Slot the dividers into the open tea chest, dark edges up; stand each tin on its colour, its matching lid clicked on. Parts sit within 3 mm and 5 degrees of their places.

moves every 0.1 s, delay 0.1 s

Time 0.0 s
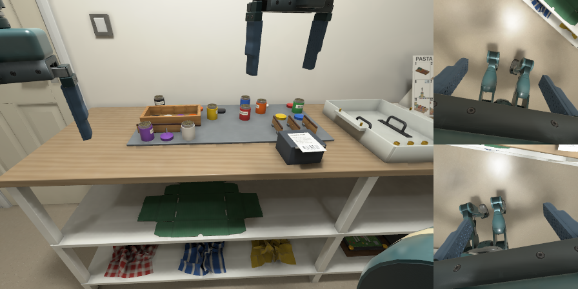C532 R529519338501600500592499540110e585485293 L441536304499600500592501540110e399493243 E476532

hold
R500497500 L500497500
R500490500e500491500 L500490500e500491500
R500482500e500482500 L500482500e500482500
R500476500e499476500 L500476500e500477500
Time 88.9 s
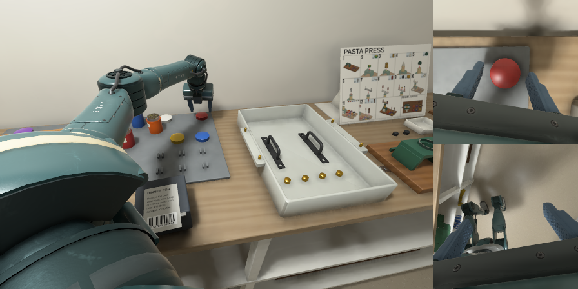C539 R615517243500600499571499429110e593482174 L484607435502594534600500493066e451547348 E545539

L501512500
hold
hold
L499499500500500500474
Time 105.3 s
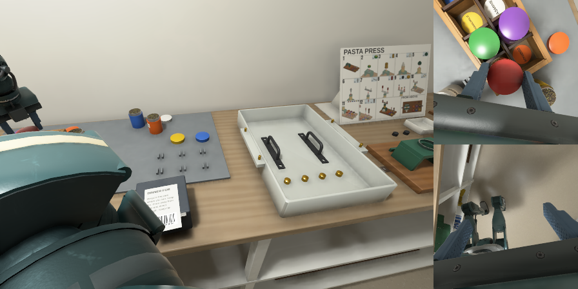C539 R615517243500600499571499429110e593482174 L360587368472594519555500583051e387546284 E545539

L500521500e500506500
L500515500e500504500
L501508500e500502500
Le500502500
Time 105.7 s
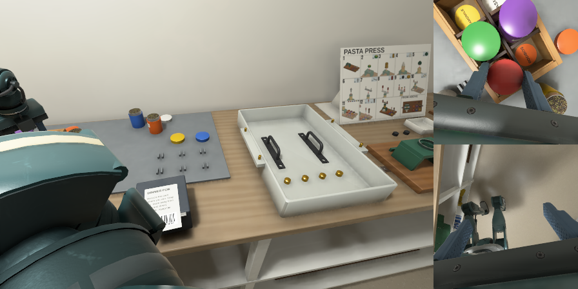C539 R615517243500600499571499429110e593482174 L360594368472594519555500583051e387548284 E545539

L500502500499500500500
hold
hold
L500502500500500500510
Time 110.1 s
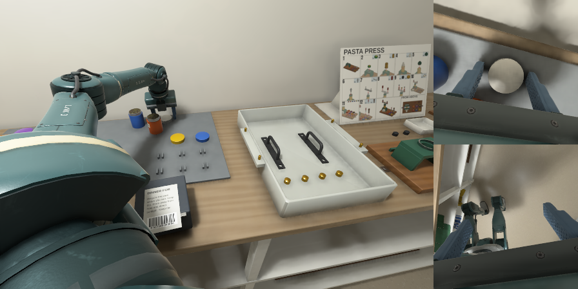C539 R615517243500600499571499429110e593482174 L446611429494596527598500520066e431545342 E545539

hold
hold
L500500500
hold
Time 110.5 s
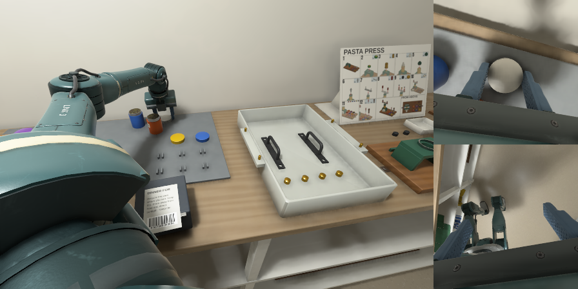C539 R615517243500600499571499429110e593482174 L446611429494596527598500520051e431545342 E545539

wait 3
L500487500
L499472499
L498458495
L496453491
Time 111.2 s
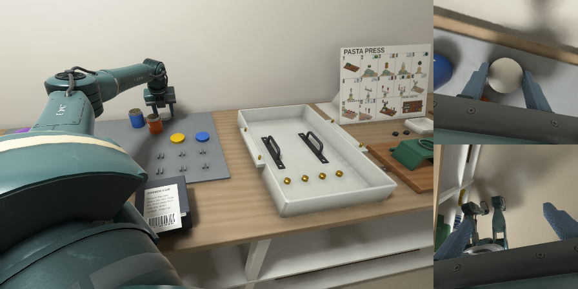C539 R615517243500600499571499429110e593482174 L446603428494596528598500520051e428542341 E545539

L493460485499496500500
L490473479499491500500
L486487469499487500500
L482496460500485499500
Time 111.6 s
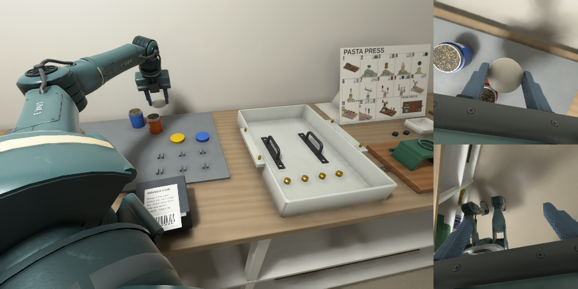C539 R615517243500600499571499429110e593482174 L442588419491596526595500530051e419540335 E545539

L479500453500483499500
L477501449499482500500
Re500500501 L477501448498482500500e468508465
L477502448499482500500e471511463
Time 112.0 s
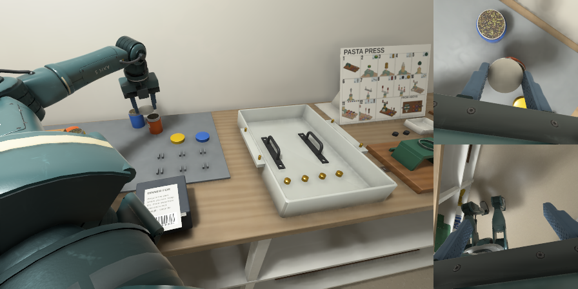C539 R615517243500600499571499429110e593482174 L433588399485596524585500553051e404542321 E545539

L477502448499482500500
L476501447499482500500
L477501446499481500500
L477501447499481500500e482507459
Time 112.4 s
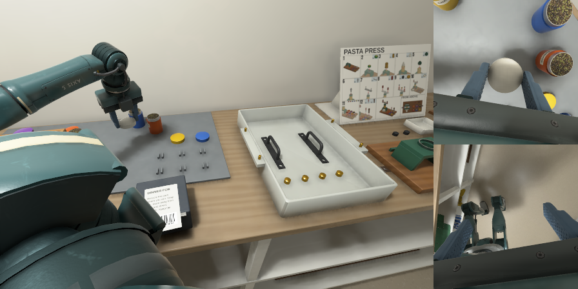C539 R615517243500600499571499429110e593482174 L425588380481596521571499571051e393545304 E545539

L477501447498482500500
L477501448498482499500e485497453
L477501447499482499500e488487450
L478501449499482500500e491484451
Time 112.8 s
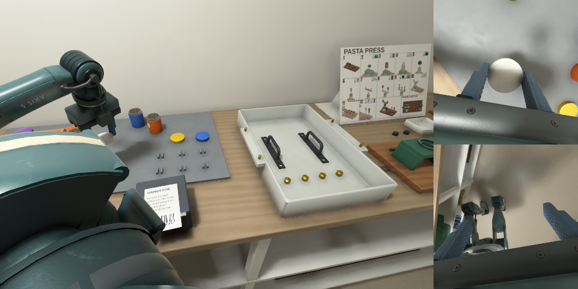C539 R615517243500600499571499430110e593482174 L414588356476596513547500588051e387544285 E545539

L482500458499485500500
L487500469499489500500
L493500484500494500500
hold
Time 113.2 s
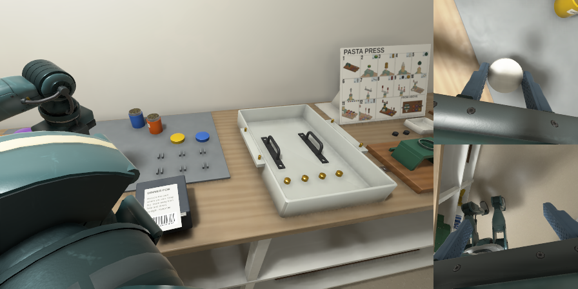C539 R615517243500600499571499429110e593482174 L408588343474596509533500595051e386541272 E545539

hold
hold
L500500500
hold
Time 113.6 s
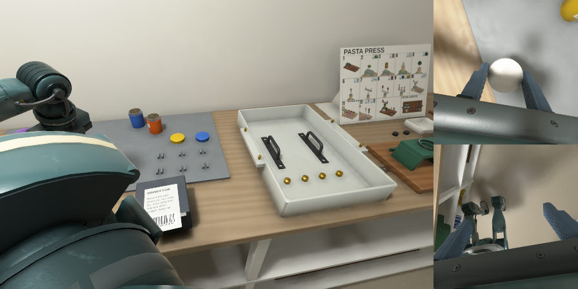C539 R615517243500600499571499429110e593482174 L408588342474596509532500595051e386541272 E545539

hold
B498501500
B497502500
B496503500
B495504500
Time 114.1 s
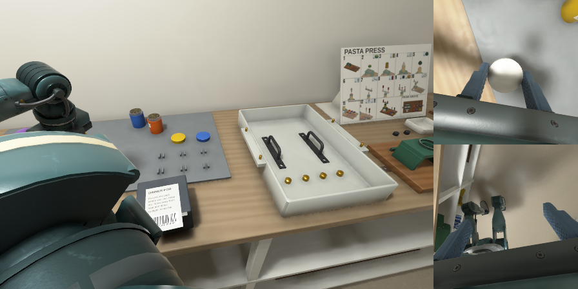C539 R615517243500600499571499429110e593482174 L408588342474596509532500595051e386541272 E545539

B494504500
B493505500
B492505500
B492506500
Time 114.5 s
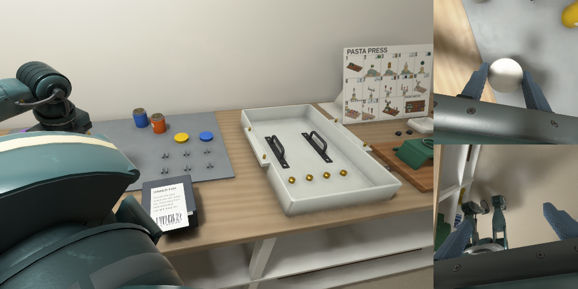C539 R615517243500600499571499429110e594482174 L408588342474596509532500595051e387541272 E545539

B491506500
B491506500
B491506500
B491506500
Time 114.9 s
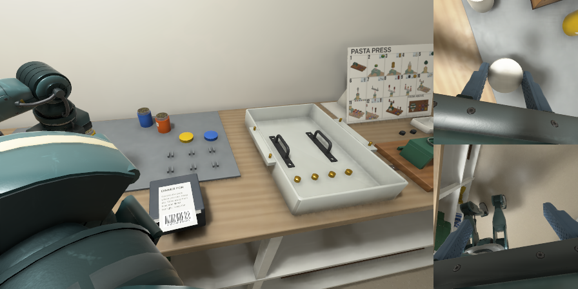C539 R615517243500600499571499429110e594482174 L408588342474596509532500595051e387541272 E545539

B492506500
B492506500
B493505500
B493505500
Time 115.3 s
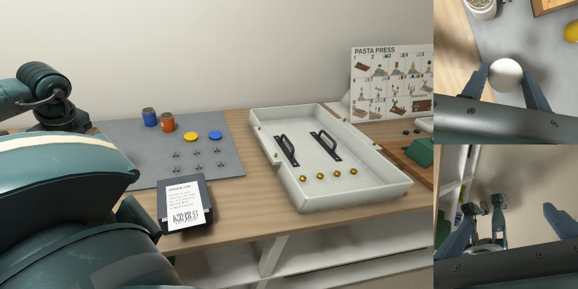C539 R615517243500600499571499429110e594482174 L408588342474596509532500595051e387541272 E545539

B494504500
B495503500
B496502500
B497502500
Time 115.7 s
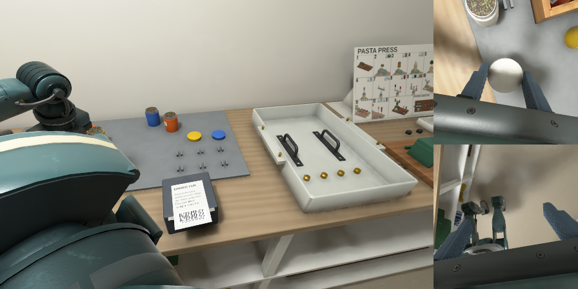C539 R615517243500600499571499429110e593482174 L408588342474596509532500595051e386541272 E545539

hold
L500500500
B499501500
hold
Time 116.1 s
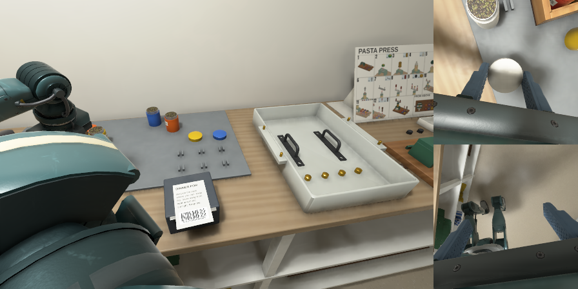C539 R615517243500600499571499429110e593482174 L408588342474596509532500595051e386541272 E545539

B498502500
B497502500
B496502500
B496503500
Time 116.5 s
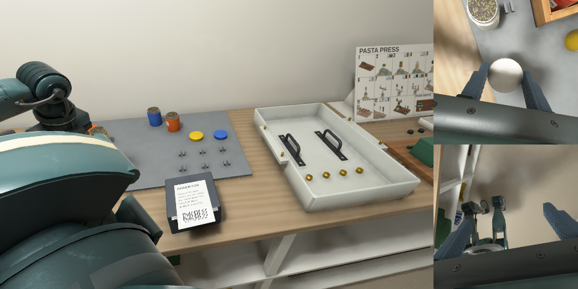C539 R615517243500600499571499429110e593482174 L408588342474596509532500595051e387541272 E545539

B495503500
B494504500
B494504500
B493505500
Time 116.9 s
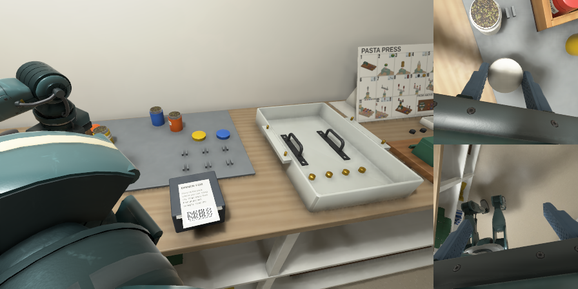C539 R615517243500600499571499429110e594482174 L408588342474596509532500595051e387541272 E545539

B493505500
B492506500
B492506500
B491506500
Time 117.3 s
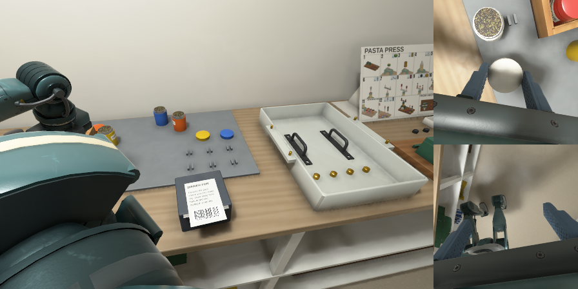C539 R615517243500600499571499429110e594482174 L408588342474596509532500595051e387541272 E545539

B491506500
B491506500
B491506500
B491506500
